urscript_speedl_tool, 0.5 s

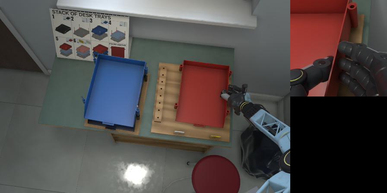R 447 1460 545, -20 70 68, 97 25 3, 0, tips 0 -13 176, 30 7 177, 0 9 178, -30 10 179. Camera 1522, 0 94 34, 100 0 0

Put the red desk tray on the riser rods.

speedl(in_tool([0.035, -0.026, -0.039, 0.22, -0.02, 0.05]), a=5)
rq_move(255)
set_thumb([0.000, 0.000, 0.000])
set_index([0.000, 0.003, 0.003])
set_middle([0.000, 0.000, 0.000])
set_ring([0.000, 0.000, 0.000])
